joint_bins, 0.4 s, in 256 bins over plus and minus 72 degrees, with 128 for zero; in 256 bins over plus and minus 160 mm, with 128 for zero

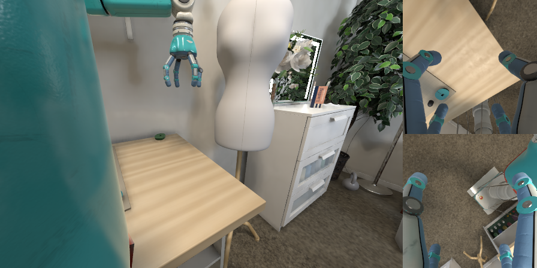R joints 138 63 -99 99 -35 112 148, 311 -222 439, -28 -20 -94, -9 98 -19, 126, tips 0 -73 123, 72 0 123, 0 72 123, -72 0 123. L joints 96 108 -83 108 -70 95 22, 350 495 281, -1 -1 -100, 100 2 -1, 95, tips 0 54 123, 54 0 123, 0 -54 123, -54 0 123. Torso joints 445. Base. Head 56 18. Camera 129 77 262, 54 78 -31, 82 -57 0

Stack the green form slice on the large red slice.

128 128 128 128 128 128 128 255 128 128 128 128 128 128 128 128 128 128 128 128 123 130 126 124 126 124 145 193 128 128 128 128 128 128 128 128 128 128 128 128 128 128 128 128 128 128
